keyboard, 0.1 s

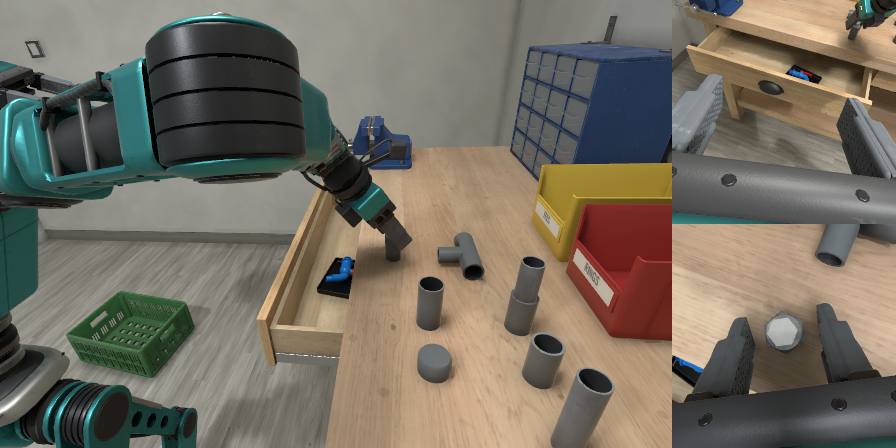R 80 322 538, 53 82 22, 39 0 -92, 52. L -501 85 677, 91 37 18, 15 12 -98, 94. Camera 536, -3 48 87, 100 6 0

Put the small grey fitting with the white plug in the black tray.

-
